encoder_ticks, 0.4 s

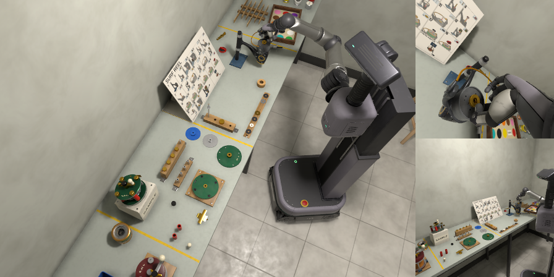R joints 115 110 93 111 -116 -92 42, 335 -525 222, 0 0 -100, 66 -75 0, 18, tips 14 18 91, 14 61 92, 5 36 62, -8 33 55. Torso joints 697. Base. Camera 725 806 1515, -3 -50 -87, -100 6 0
3360,3305,3107,3308,728,1004,2524,18,14,18,91,14,61,92,5,36,62,-8,33,55,697,0,0,2048

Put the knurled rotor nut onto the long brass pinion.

3359,3305,3106,3308,727,1005,2524,28,54,80,67,21,120,83,3,122,92,-15,111,92,697,0,0,2048
